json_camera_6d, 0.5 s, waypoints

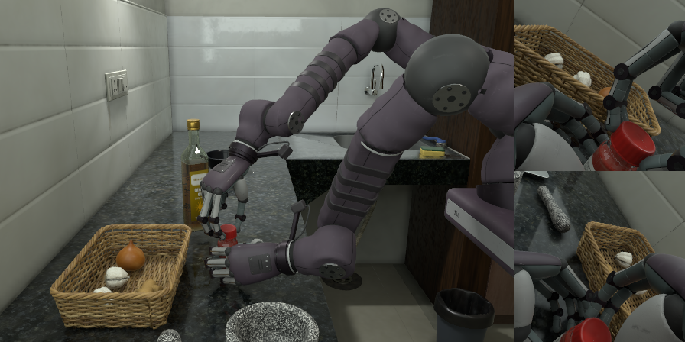R -60 122 904, -1 97 25, -72 17 -68, 31, tips 15 19 139, 24 64 140, 6 65 140, -9 32 66, -22 32 60. L -63 168 915, -45 10 89, 88 -13 46, 35, tips 17 -14 140, 22 -63 142, 4 -65 142, -13 -62 135, -27 -57 121. Camera 467, 0 -96 -27
{"right": {"position": [-0.060, 0.122, 0.904], "rotation": [0.698, 0.185, -0.692, -0.716, 0.170, -0.677], "gripper": 0.031, "thumb": [0.015, 0.019, 0.139], "index": [0.024, 0.064, 0.140], "middle": [0.006, 0.065, 0.140], "ring": [-0.009, 0.032, 0.066], "little": [-0.022, 0.032, 0.060]}, "left": {"position": [-0.063, 0.168, 0.915], "rotation": [-0.158, -0.987, 0.032, 0.877, -0.125, 0.463], "gripper": 0.035, "thumb": [0.017, -0.014, 0.140], "index": [0.022, -0.063, 0.142], "middle": [0.004, -0.065, 0.142], "ring": [-0.013, -0.062, 0.135], "little": [-0.027, -0.057, 0.121]}}

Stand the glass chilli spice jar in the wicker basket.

{"right": {"position": [-0.059, 0.124, 0.903], "rotation": [0.381, 0.241, -0.893, -0.924, 0.088, -0.371], "gripper": 0.016, "thumb": [0.018, 0.052, 0.129], "index": [0.021, 0.048, 0.134], "middle": [0.005, 0.048, 0.133], "ring": [-0.009, 0.034, 0.061], "little": [-0.022, 0.034, 0.054]}, "left": {"position": [-0.063, 0.167, 0.914], "rotation": [-0.159, -0.987, 0.030, 0.877, -0.127, 0.463], "gripper": 0.020, "thumb": [0.020, -0.055, 0.128], "index": [0.020, -0.039, 0.132], "middle": [0.005, -0.050, 0.136], "ring": [-0.012, -0.059, 0.134], "little": [-0.027, -0.057, 0.121]}}
